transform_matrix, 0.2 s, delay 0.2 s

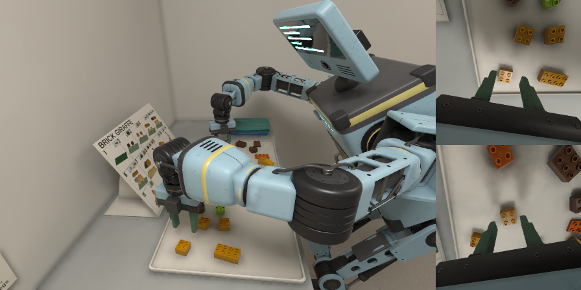R 556 -179 59, 1 0 -100, -93 -37 -1, 44. L 602 330 80, -1 -1 -100, -97 23 1, 44. Base. Camera 441 766 531, 13 -89 -44, -99 -12 -5
right matrix: 0.371 -0.929 0.007 0.556 -0.929 -0.371 -0.002 -0.179 0.004 -0.005 -1.000 0.059; gripper: 0.044
left matrix: -0.229 -0.973 -0.008 0.602 -0.973 0.229 -0.010 0.330 0.012 0.006 -1.000 0.080; gripper: 0.044
base: 0.000 0.000 0.000

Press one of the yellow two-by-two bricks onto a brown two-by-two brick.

right matrix: 0.371 -0.929 0.006 0.556 -0.929 -0.371 -0.002 -0.180 0.004 -0.005 -1.000 0.059
left matrix: -0.254 -0.967 0.000 0.613 -0.967 0.254 -0.008 0.351 0.008 -0.002 -1.000 0.061
